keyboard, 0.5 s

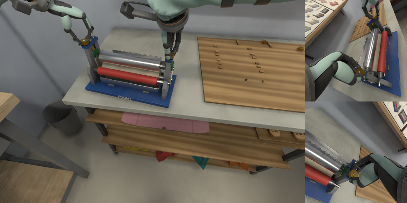R 48 229 360, -3 100 -2, 45 3 89, 16, tips 9 25 104, 18 53 105, 3 53 104. L -221 227 436, 3 100 -1, -83 2 -56, 16, tips 16 -24 104, 19 -53 105, 4 -52 104. Base. Head 0 34. Camera 402, 0 78 62, 100 0 0

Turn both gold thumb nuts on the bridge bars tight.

R> d1 e30 x14 thumb 2 -5 3 index 0 5 2 middle 0 1 0 L> r1 w2 e30 x15 thumb -4 4 2 middle 0 -1 1
